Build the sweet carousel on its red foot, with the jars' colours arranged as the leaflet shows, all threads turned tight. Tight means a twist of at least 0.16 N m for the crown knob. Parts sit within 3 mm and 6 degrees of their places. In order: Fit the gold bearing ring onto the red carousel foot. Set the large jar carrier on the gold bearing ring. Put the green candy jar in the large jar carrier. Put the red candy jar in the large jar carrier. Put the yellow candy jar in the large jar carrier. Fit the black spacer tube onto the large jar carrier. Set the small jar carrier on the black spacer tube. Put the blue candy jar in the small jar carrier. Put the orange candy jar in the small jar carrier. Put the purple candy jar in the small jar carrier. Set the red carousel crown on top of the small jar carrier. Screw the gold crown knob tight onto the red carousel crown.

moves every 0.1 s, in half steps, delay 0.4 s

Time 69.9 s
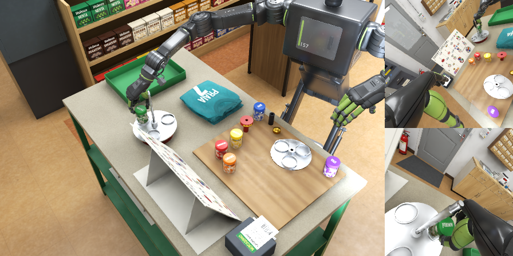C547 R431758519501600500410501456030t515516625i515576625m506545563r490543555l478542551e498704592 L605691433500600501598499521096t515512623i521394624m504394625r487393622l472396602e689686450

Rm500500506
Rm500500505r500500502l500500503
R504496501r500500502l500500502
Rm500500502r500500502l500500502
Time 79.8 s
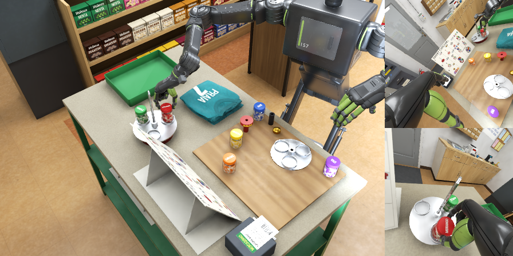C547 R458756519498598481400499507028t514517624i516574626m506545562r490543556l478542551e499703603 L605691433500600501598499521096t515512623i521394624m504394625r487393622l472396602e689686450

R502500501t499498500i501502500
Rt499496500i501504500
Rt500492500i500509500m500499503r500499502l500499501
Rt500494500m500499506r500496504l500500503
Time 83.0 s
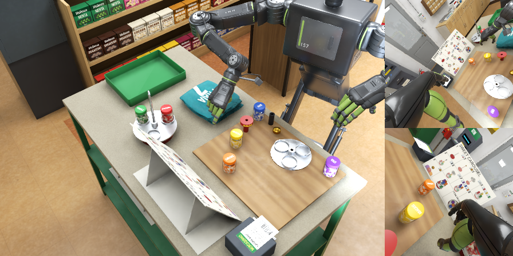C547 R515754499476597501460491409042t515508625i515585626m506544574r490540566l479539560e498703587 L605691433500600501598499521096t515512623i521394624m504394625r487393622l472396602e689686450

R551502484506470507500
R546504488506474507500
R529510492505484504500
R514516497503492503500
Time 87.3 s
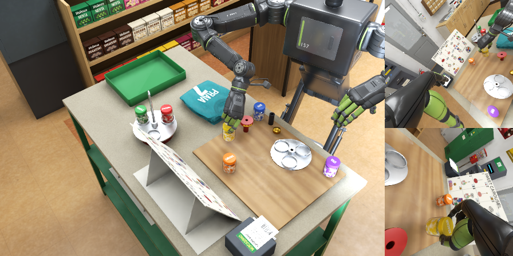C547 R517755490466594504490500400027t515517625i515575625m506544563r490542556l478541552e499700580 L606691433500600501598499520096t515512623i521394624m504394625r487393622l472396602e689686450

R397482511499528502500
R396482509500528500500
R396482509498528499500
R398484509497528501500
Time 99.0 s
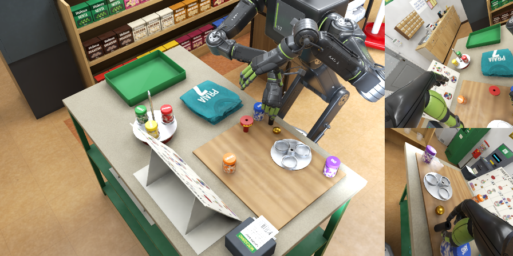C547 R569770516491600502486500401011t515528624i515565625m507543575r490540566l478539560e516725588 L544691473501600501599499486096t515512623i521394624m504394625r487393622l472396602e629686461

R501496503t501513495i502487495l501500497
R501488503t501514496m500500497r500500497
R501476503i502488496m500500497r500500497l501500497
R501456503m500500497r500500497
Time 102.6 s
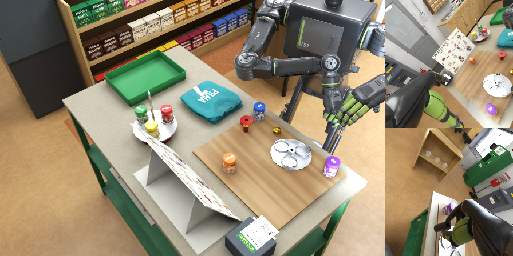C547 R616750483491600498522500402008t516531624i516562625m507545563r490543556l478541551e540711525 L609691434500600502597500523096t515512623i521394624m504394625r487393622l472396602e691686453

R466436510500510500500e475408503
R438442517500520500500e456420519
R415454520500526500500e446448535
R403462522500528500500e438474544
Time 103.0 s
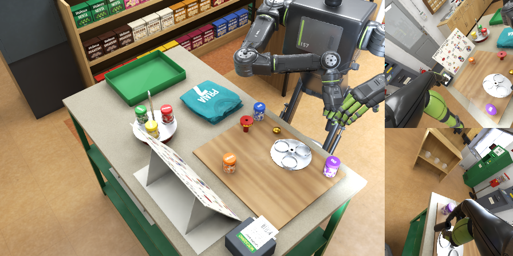C547 R615744483491600498521500402008t516531624i516562625m507545563r490543556l478541551e538702524 L608691434500600501597499523096t515512623i521394624m504394625r487393622l472396602e692686453

R401464522500530500500
R404466521502530501500
R406466521502530501500
R405466523500530500500
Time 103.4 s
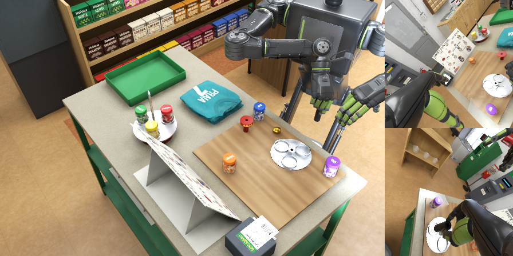C547 R598734487491600499503500400008t516531624i516562625m507545563r490543556l478541551e526689531 L608691434500600501597499523096t515512623i521394624m504394625r487393622l472396602e692685453

R403464522500530500500
R403464522502530501500
R406466521500530500500
R404466521499530502500
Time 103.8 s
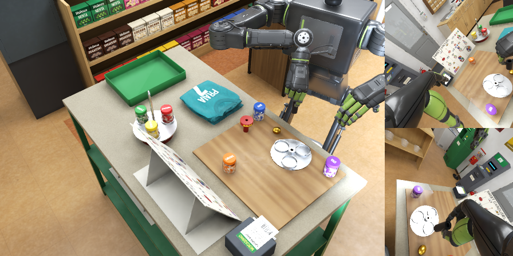C547 R577727491492600501480500402008t516531624i516562625m507545563r490543556l478541551e514685543 L608691434500600501597500523096t515512623i521394624m504394625r487393622l472396602e692685453

R403466522501530503500
R405466523502530501500
R403470522500530500500
R401476522500530500500
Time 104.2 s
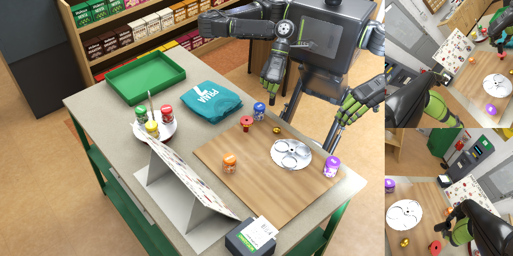C547 R555719495493600503458500409008t516531624i516562625m507545563r490543556l478541551e505682558 L608691434500600501597499523096t515512623i521394624m504394625r487393622l472396602e692686453

R401480524500530500500
R401484524499530502500
R399488523499530502500
R400494521500530500500
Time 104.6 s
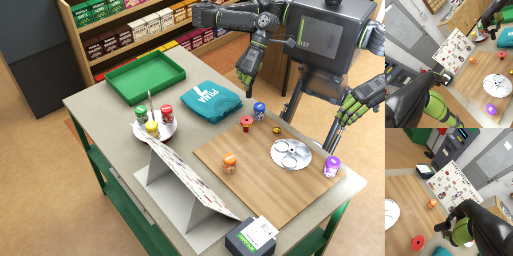C547 R534713499494600506438501421008t516531624i516562625m507545563r490543556l478541551e500681571 L608691434500600501597499523096t515512623i521394624m504394625r487393622l472396602e692686453

R400498521500530500500
R399498523499530502500
R401498524499530502500
R401498524500530500500
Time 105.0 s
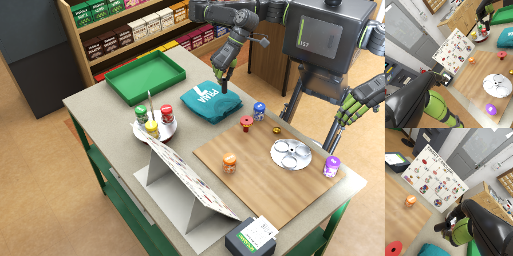C547 R512711504495600507422501437008t516531624i516562625m507545563r490543556l478541551e497681582 L608691434500600501597499523096t515512623i521394624m504394625r487393622l472396602e692686453

R399498523500530500500
R399498523499528502500
R399498523499528502500
R399498523499530502500
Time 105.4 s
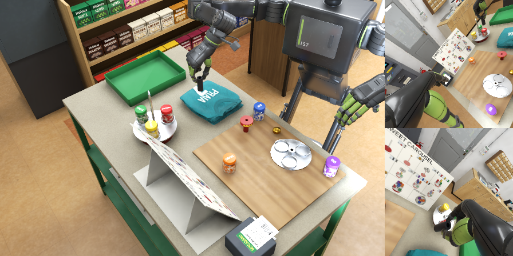C547 R489711508497600508410501457008t516531624i516562625m507545563r490543556l478541551e497683588 L608691434500600501597499523096t515512623i521394624m504394625r487393622l472396602e692686453

R404496521499530502500
R408496520499528502500
R420498518499524502500
R444498512499518502500
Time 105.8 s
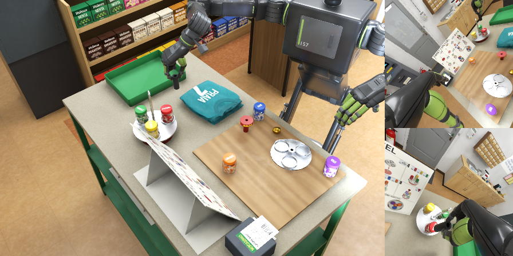C547 R466711513499600509402501478008t516531624i516562625m507545563r490543556l478541551e497683589 L608691434500600501597499523096t515512623i521394624m504394625r487393622l472396602e692686453

R465496508499510502500
R488496504499504502500
R499496502
hold
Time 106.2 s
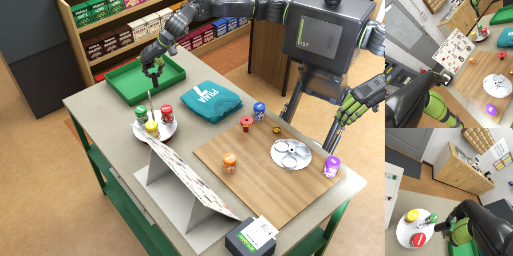C547 R450711517501600509400501495008t516531624i516562625m507545563r490543556l478541551e497682586 L608691434500600501597499523096t515512623i521394624m504394625r487393622l472396602e692686453

hold
R502498501
hold
R502498501
R504498500
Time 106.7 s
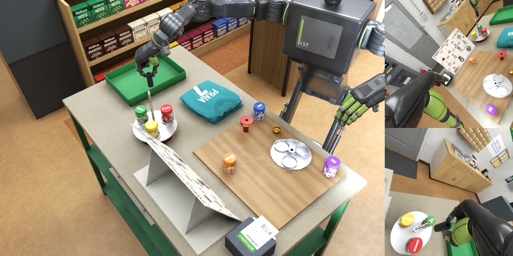C547 R447711517500600509400500498008t516531624i516562625m507545563r490543556l478541551e497682584 L608691434500600501597499523096t515512623i521394624m504394625r487393622l472396602e692685453

Rt503514496
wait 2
R500498500
R499498497
R498498495
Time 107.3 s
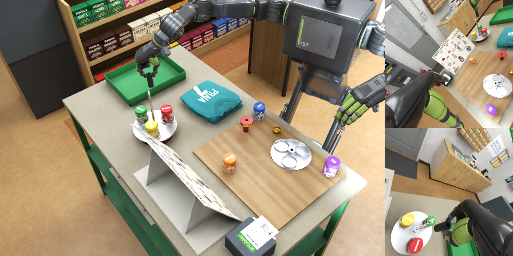C547 R447711516500600509400500498008t516531624i516562625m507545563r490543556l478541551e497682584 L608691434500600501597499523096t515512623i521394624m504394625r487393622l472396602e692686453

R497500492502500501500
R497500492
R497498492
R496498494
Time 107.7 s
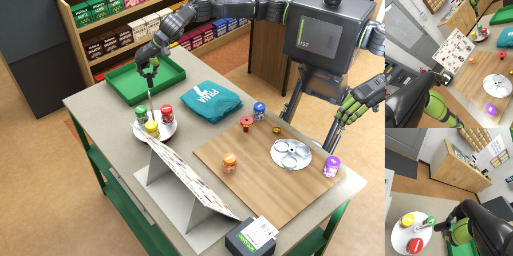C547 R447711516500600509400500498008t517531624i516562625m507545563r490543556l478541551e497682583 L608691434500600501597499523096t515512623i521394624m504394625r487393622l472396602e692686453

R497498492
R497500492
R496502494
R497506497
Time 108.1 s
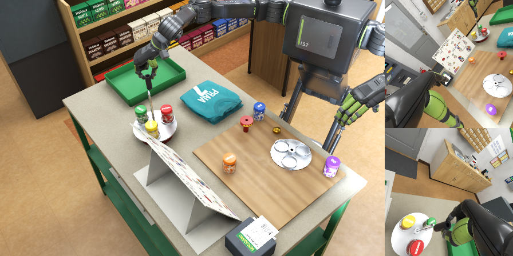C547 R446712514500600510400500498008t517531624i516562625m507545563r490543556l478541551e498682580 L608691434500600501597499523096t515512623i521394624m504394625r487393622l472396602e692686453

R501508498499500502500
R502508501t501513496
R501508503
R501508503
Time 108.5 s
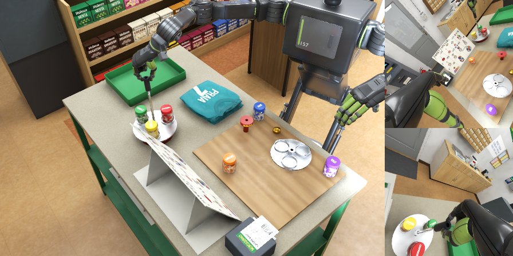C547 R444712512500600510400500498008t517531624i516562625m507545563r490543556l478541551e498682578 L608691434500600501597499523096t515512623i521394624m504394625r487393622l472396602e692685453

R501508503
R501504503
hold
hold
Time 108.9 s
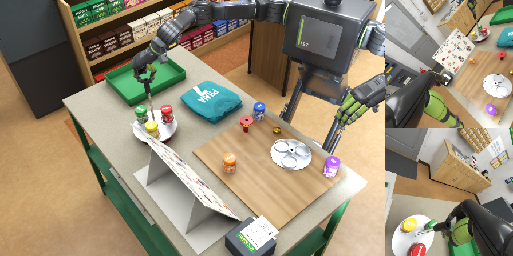C547 R444715512499600509400499498008t516531624i516562625m507545563r490543556l478541551e498683578 L608691434500600501597499523096t515512623i521394624m504394625r487393622l472396602e692685453

hold
hold
hold
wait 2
R501506503
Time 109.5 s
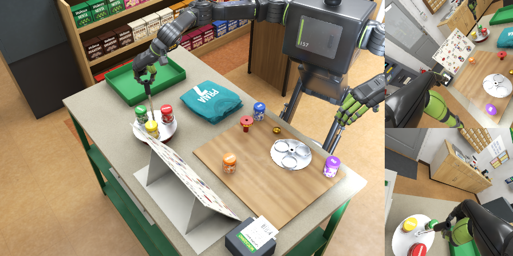C547 R444716512499600509400499498008t516531624i516562625m507545563r490543556l478541551e498683578 L608691434500600501597499523096t515512623i521394624m504394625r487393622l472396602e692686453

R501518503
R501530503
R502536501
R502542501
R501546503
R500538504491500501500
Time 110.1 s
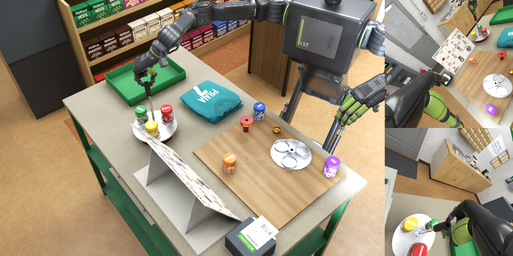C547 R444719512499600509400499498008t516531624i516562625m507545563r490543556l478541551e498684579 L608691434500600501597499523096t515512623i521394624m504394625r487393622l472396602e692685453

R499526508483500500500
R498516510472500500500
R498508510466500500500
R498506510464500499500
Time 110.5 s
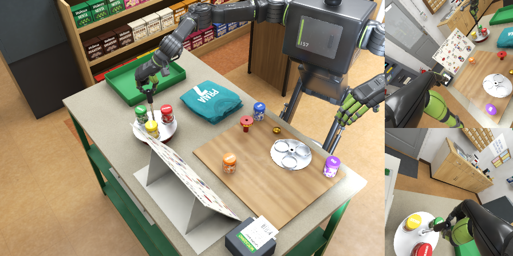C547 R445729511499600507400499498008t516530624i516562625m507545563r490543556l478541551e497689581 L608691434500600501597499523096t515512623i521394624m504394625r487393622l472396602e692686453

R498506510464500499500
R498508510464500499500
R498510510464500499500t500514496i501489497
R499528508474502501500
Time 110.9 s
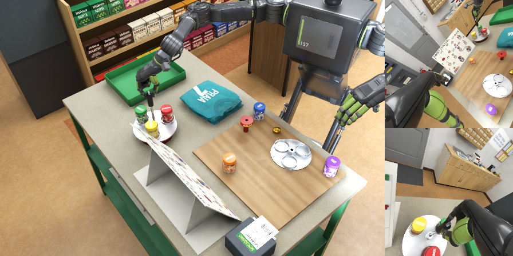C547 R445732512500599484400499498008t517530624i516562625m507545563r490543556l478541551e496693593 L608691434500600501597499523096t515512623i521394624m504394625r487393622l472396602e692686453

R498550506485502501500
R499568504494500500500
R499574504
R499564504
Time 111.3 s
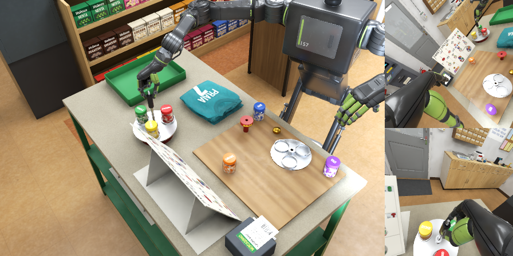C547 R445736512500592461400499498008t516530624i515562625m507545563r490543556l478541551e497697604 L608691434500600501597499523096t515512623i521394624m504394625r487393622l472396602e692686453

R499546504
R499532504
R499522504t500511497i501492497
R497510503t500504499i500497499
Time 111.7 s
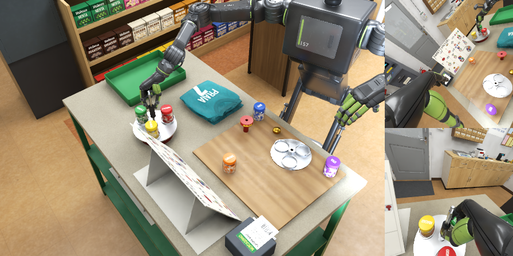C547 R445751512501591459400500498008t516530624i515561625m507545563r490543556l478541551e498701605 L608691434500600501597499523096t515512623i521394624m504394625r487393622l472396602e692686453

R499504504t500499500i500501500
R499502504t500497500i500504500
Rt500496500i500506500
Rt499494500i500508500m500499505r500498504l500499501
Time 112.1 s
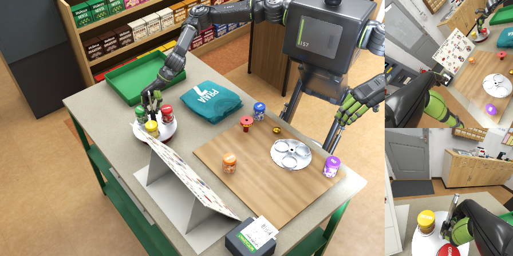C547 R445756512500591458400500498009t516529624i515561625m507545563r490543556l478541551e498703604 L608691434500600501597499523096t515512623i521394624m504394625r487393622l472396602e692686453

R502498501t499495500m500499506r500499504l500498505
Rt499498500m500500506r500498507l500499504
Rm499500506l501499506
R503496499m499500505r500500503
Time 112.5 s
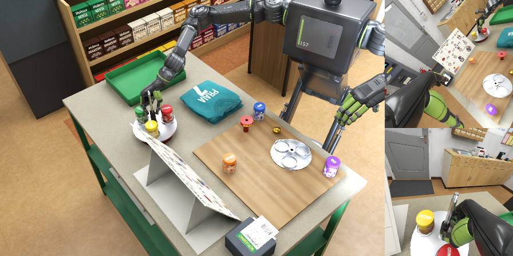C547 R444756513500591459400500498015t516525624i515566625m507545563r490543556l478541551e498703604 L608691434500600501597499523096t515512623i521394624m504394625r487393622l472396602e692686453

R503496499r500500502l501499504
Rm500500502r500500502l500500502
hold
Rr500500502
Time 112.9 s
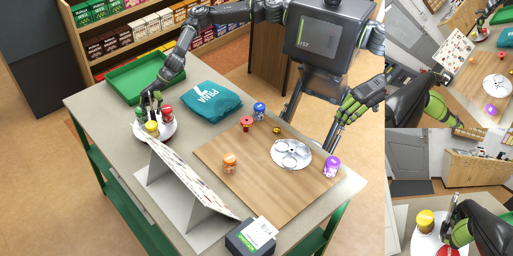C547 R444756512500591459400500498020t515522624i515571625m506544571r490541563l478539556e498703604 L608691434500600501597499523096t515512623i521394624m504394625r487393622l472396602e692686453

hold
R503492503
R503480510
R501460520
R501436530
R509426544500496500500t500496500i500504500
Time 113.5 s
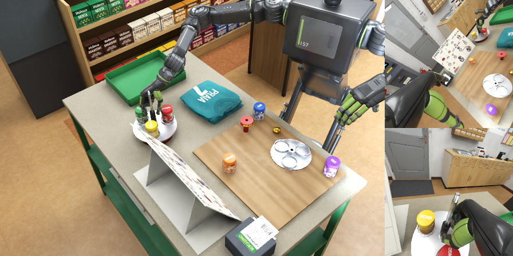C547 R444756512500591459400500498020t515522624i516571625m506544574r490541566l478539559e498703604 L608691434500600501597499523096t515512623i521394624m504394625r487393622l472396602e692686453

R519432561498492499500
R541456561499486497500t500497500
R566486545499478497500
R585510514498474499500
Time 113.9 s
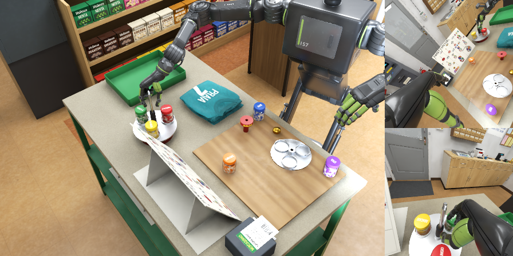C547 R445744518501591459400499497021t515522624i516572625m506544574r490541566l478539559e499699611 L608691434500600501597499523096t515512623i521394624m504394625r487393622l472396602e692686453

R593518482496474499500
R595518464497474497500
R595518460499474497500
R597518460499474497500
